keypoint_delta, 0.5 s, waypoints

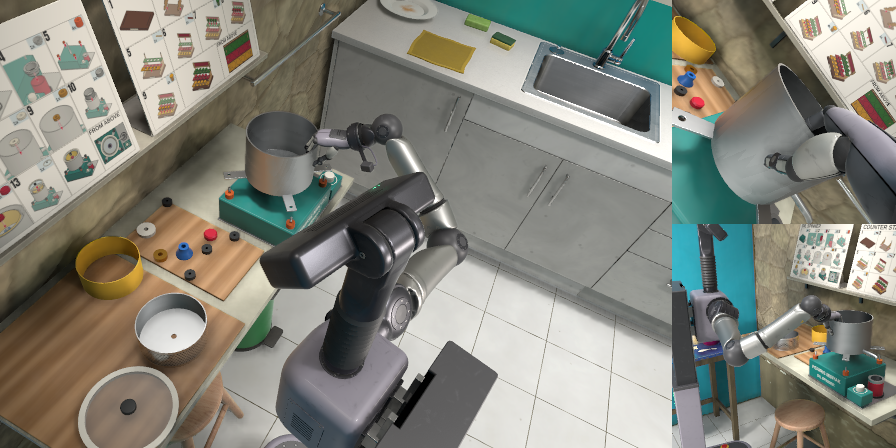R 71 790 912, -32 94 6, -92 -33 21, 0, tips 13 34 105, 17 45 104, 3 44 104, -10 43 102. Base. Camera 1020, 12 74 67, 99 -16 0

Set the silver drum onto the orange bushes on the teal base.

R502514499497500502497499502t502524489i500493497m501495497r500496498
